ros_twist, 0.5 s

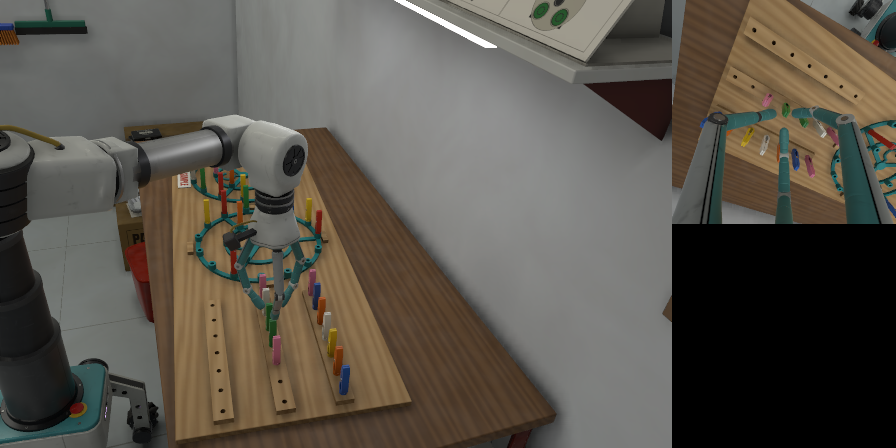R 546 -388 123, -1 -1 -100, -1 100 -1, 28, tips 0 -20 199, 18 10 199, -17 10 199. Base. Camera 436 -1111 769, 24 81 -54, 97 -24 7

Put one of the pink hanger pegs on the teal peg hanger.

twist: {linear: {x: 0.001, y: -0.048, z: -0.037}, angular: {x: 0.02, y: -0.01, z: 0.00}}
gripper: {position: 0.028}
thumb: {thumb_x: 0.000, thumb_y: 0.000, thumb_z: 0.000}
index: {index_x: 0.000, index_y: 0.000, index_z: 0.000}
middle: {middle_x: 0.000, middle_y: 0.000, middle_z: 0.000}
cmd_vel: {linear: {x: 0.000, y: 0.000}, angular: {z: 0.000}}
